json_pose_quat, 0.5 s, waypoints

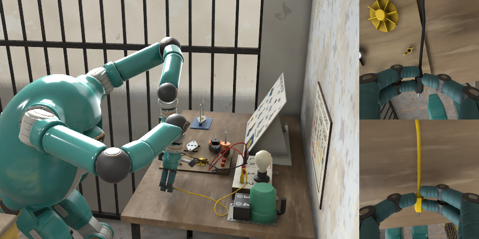R 458 -103 36, -12 -4 -99, -1 -100 4, 5, tips 0 -12 130, 12 9 130, -12 11 131. L 416 107 77, 3 3 -100, -26 -96 -4, 4, tips 0 12 130, 12 -8 131, -12 -10 131. Base. Camera 777 -1304 778, -21 91 -37, 98 22 -1
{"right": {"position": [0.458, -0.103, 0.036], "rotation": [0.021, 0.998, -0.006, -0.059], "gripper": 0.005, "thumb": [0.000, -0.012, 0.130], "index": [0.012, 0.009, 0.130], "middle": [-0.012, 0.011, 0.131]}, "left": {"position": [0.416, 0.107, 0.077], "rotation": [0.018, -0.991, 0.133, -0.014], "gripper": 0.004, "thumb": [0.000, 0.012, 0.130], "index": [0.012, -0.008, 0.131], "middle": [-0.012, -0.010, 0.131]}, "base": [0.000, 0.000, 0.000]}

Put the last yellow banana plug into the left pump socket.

{"right": {"position": [0.460, -0.103, 0.075], "rotation": [0.035, 0.996, 0.082, 0.023], "gripper": 0.000, "thumb": [0.000, 0.002, 0.120], "index": [0.012, -0.002, 0.124], "middle": [-0.012, -0.003, 0.123]}, "left": {"gripper": 0.000, "thumb": [0.000, -0.003, 0.119], "index": [0.012, 0.004, 0.124], "middle": [-0.012, 0.004, 0.123]}}
